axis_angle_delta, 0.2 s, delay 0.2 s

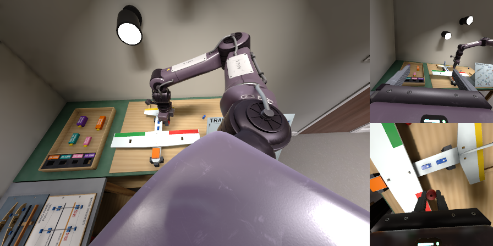R 431 -335 134, 0 0 -100, 45 -89 0, 24. L 449 398 402, 48 -88 -7, -87 -48 10, 110. Base. Head -53 55. Camera 98 -57 727, 34 -46 -82, -80 -60 0

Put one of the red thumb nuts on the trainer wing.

right position: 1.7 6.7 -0.3; rotation: 0.01 0.02 1.00 23.6; gripper: 1.1
left position: 0.0 0.1 0.0; rotation: -0.90 0.43 -0.05 0.1
base: 0.0 0.0 0.0
